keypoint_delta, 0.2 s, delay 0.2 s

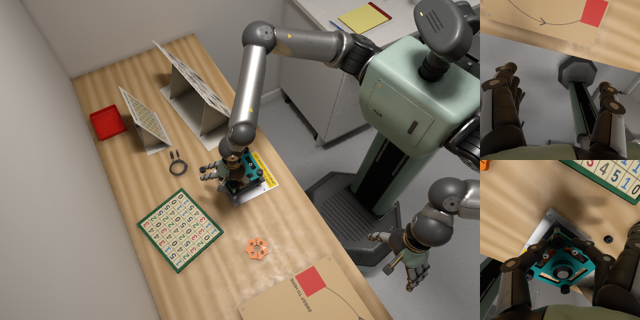R -68 1104 568, -5 100 2, -94 -5 33, 37, tips 0 -28 145, 23 102 129, 0 26 147, -23 103 129. L 368 945 256, 0 100 0, -60 0 80, 126, tips 0 76 145, 23 -74 147, 0 -74 147, -23 -74 147. Base. Camera 1222, -3 86 51, 100 4 0

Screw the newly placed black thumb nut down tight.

R500499500488500505511501493t500507500i500501499m500488500r500501499 L500500500 B500500500
